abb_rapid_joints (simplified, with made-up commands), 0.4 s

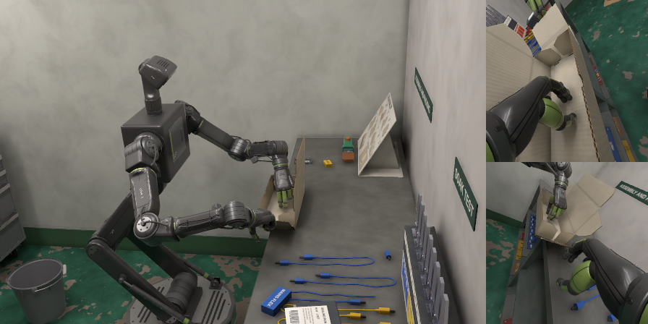R joints 28 53 -12 86 100 -78 -58, 484 -323 75, 11 25 -96, 43 86 27, 43, tips 15 18 124, 24 76 125, 6 77 125, -10 41 66, -21 39 60. L joints 48 15 -45 86 59 -78 -31, 506 5 18, 6 4 -100, -24 97 3, 29, tips 15 -24 124, 24 -67 124, 7 -70 125, -10 -40 67, -22 -39 59. Torso joints 369. Base. Camera 780 -1769 992, -21 89 -40, 98 20 -7
T_ROB_R: MoveAbsJ [27.9,53.1,-11.9,85.5,100.3,-77.8,-58.3], v10, fine, tool0;
T_ROB_R: g_MoveTo 43.4;
T_ROB_R: Set_thumb [15.0,17.9,123.8];
T_ROB_R: Set_index [23.6,75.9,125.0];
T_ROB_R: Set_middle [6.0,76.8,125.2];
T_ROB_R: Set_ring [-9.6,40.5,66.5];
T_ROB_R: Set_little [-20.9,39.4,59.9];
T_ROB_L: MoveAbsJ [47.7,15.3,-45.4,85.6,58.9,-77.7,-31.1], v10, fine, tool0;
T_ROB_L: g_MoveTo 29.2;
T_ROB_L: Set_thumb [14.7,-24.1,124.2];
T_ROB_L: Set_index [23.6,-67.0,124.2];
T_ROB_L: Set_middle [6.8,-69.7,125.1];
T_ROB_L: Set_ring [-10.2,-40.0,66.6];
T_ROB_L: Set_little [-21.8,-38.9,59.1];
Set_torso [369.0];
Set_base [0.0,0.0,0.0];

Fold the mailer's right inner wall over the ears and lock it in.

T_ROB_R: MoveAbsJ [39.7,47.9,-18.0,83.7,100.6,-86.8,-58.7], v200, fine, tool0;
T_ROB_R: g_MoveTo 43.3;
T_ROB_R: Set_thumb [15.1,17.8,123.7];
T_ROB_R: Set_index [24.2,76.3,125.0];
T_ROB_R: Set_middle [5.9,77.4,125.1];
T_ROB_R: Set_little [-20.6,39.4,60.0];
T_ROB_L: MoveAbsJ [46.9,15.0,-46.9,84.1,57.2,-77.3,-31.4], v30, fine, tool0;
T_ROB_L: g_MoveTo 43.6;
T_ROB_L: Set_thumb [15.4,-24.1,124.3];
T_ROB_L: Set_index [26.8,-95.1,126.2];
T_ROB_L: Set_middle [6.8,-69.8,125.2];
T_ROB_L: Set_ring [-10.4,-40.0,66.6];
T_ROB_L: Set_little [-21.6,-38.9,59.1];
Set_base [0.0,-0.2,0.0];
